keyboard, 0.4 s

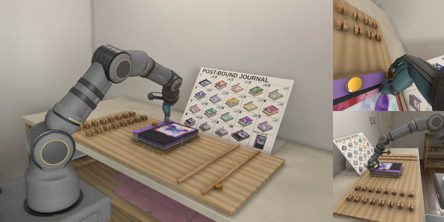R 17 366 1110, 1 100 -3, 1 3 100, 14, tips 14 21 91, 14 58 92, 5 37 62. Base. Camera 1254, 1 28 96, 100 -5 0

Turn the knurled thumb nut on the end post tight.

> i1 q31
